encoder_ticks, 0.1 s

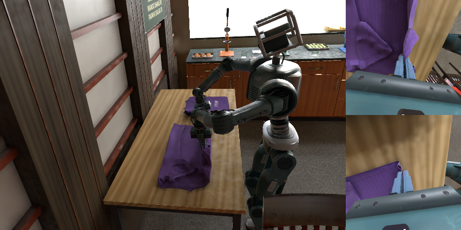R joints 82 51 -113 90 -85 73 -54, 405 -304 876, -28 -1 -96, -96 -1 28, 4. L joints 89 41 -109 108 88 -74 -27, 397 162 947, -10 0 -99, -99 7 10, 4. Torso joints 488. Base. Camera 296 1410 1811, 18 -87 -46, -98 -16 -7
2979,2632,758,3074,1077,2880,1439,4,3055,2516,811,3280,3050,1204,1738,4,488,0,0,2048

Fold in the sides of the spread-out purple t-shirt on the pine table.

2970,2604,767,3020,1105,2899,1407,0,3043,2488,822,3204,3068,1200,1654,0,488,0,0,2048
